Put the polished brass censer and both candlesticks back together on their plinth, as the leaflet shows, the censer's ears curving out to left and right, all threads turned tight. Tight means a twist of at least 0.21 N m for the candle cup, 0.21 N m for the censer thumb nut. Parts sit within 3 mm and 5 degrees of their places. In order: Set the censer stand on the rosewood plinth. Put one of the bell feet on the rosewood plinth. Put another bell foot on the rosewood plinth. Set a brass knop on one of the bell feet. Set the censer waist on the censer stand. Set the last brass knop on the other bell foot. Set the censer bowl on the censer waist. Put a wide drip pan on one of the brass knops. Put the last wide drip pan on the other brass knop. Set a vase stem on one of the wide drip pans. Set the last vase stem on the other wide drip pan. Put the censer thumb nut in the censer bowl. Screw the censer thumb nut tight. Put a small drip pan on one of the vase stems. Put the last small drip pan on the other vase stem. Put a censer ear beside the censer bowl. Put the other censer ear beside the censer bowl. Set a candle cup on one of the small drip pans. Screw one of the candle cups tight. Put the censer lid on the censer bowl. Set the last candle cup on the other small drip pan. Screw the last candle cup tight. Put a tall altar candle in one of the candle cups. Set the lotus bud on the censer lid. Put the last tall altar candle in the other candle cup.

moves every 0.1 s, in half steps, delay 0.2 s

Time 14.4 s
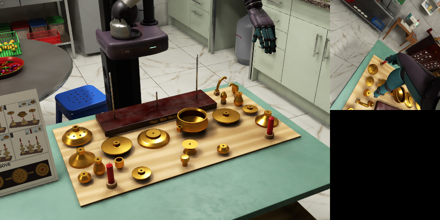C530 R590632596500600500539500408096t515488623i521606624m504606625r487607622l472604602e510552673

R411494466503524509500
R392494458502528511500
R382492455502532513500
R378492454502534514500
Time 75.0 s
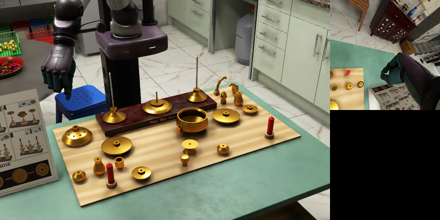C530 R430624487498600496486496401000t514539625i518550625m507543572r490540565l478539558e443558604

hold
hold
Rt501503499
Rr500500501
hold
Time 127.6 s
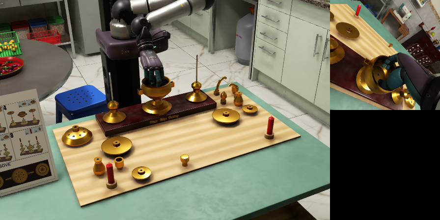C530 R487665588496599491542493410045t515517624i523574625m506578625r490540566l479540560e539603673

R498458502m500494500
R498476502t500503500m500494500
hold
hold
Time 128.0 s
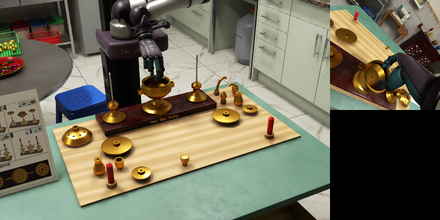C530 R487655588496600491542493410042t515518624i523574625m506577626r490540566l479540560e538598675

Rm500499500
hold
Ri500501500
Rt500496501i499507501m499494497
Rt500485502i497518502m499481484
Rt500476501i495523501m499471465
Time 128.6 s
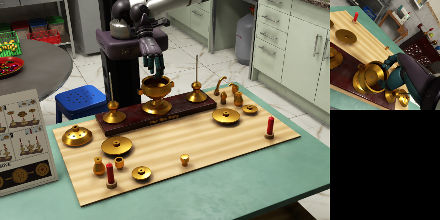C530 R487655588496600491542493410041t515519624i523574625m506574625r490540566l479540560e538598675

Rt500474498i494524497m500476459
Ri494515496m501488466
Rm501497486
Rm501499494
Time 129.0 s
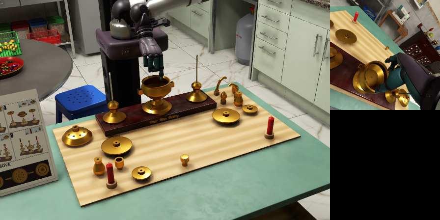C530 R487655588496600491542493410066t515491624i517601625m505544582r490540566l479540560e538598675

Rm500500497
R498492502
R498468502
R498438500e492476511
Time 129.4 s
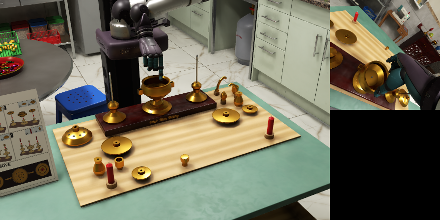C530 R487654588496600491542493410070t515488623i515603624m506543575r490540566l479540560e538598675

R498408500e489468514
R496388499e487460514
R496378501e484456511
R498376502e484458507
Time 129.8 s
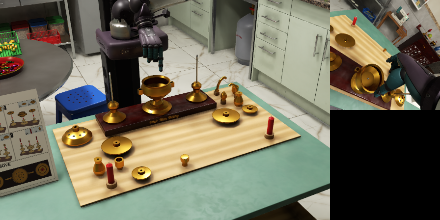C530 R487640588496599491542493410070t515488623i515603624m506543575r490540566l479540560e536592677

R498378502e484460501
R496386501e486464498
R496408501
R496434499
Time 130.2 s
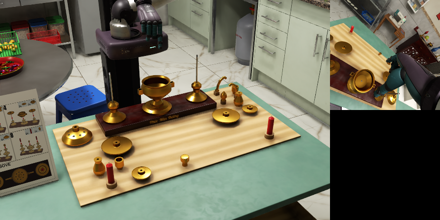C530 R487619588496599491542493410070t515488623i515603624m506543575r490540566l479540560e533585678

R498464500
hold
hold
hold
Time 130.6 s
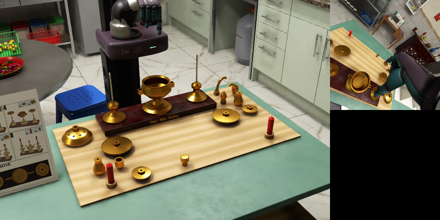C530 R487610588496600491542493410070t515488623i515603624m506543575r490540566l479540560e532582677

B500501500
B500507500
B499516500
B499526500
B499536500
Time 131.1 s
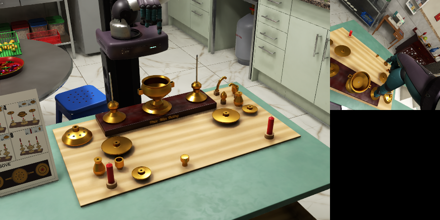C530 R487610588496600491542493410070t515488623i515603624m506543575r490540566l479540560e533582678

B499544500
R500500502 B498551500
B498556500
B498561500
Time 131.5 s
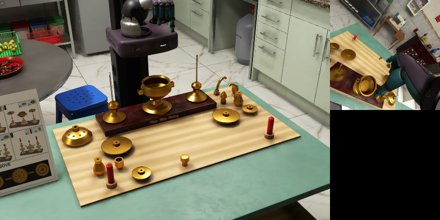C530 R503610595496600491542493410070t515488623i515603624m506543575r490540566l479540560e552582686

B498564500
B498565500
B498564501
B498562501
